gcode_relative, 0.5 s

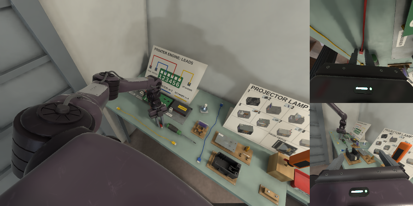R 395 -343 176, 49 87 -7, 84 -45 31, 110. L 446 278 17, -22 -47 -86, 91 -42 0, 21. Base. Head 40 52. Camera 113 47 759, 47 39 -79, 64 -77 0

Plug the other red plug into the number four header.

T2 G91 G1 X-0.4 Y-0.3 Z-0.1 A0.0 B0.0 C0.0 S0.0
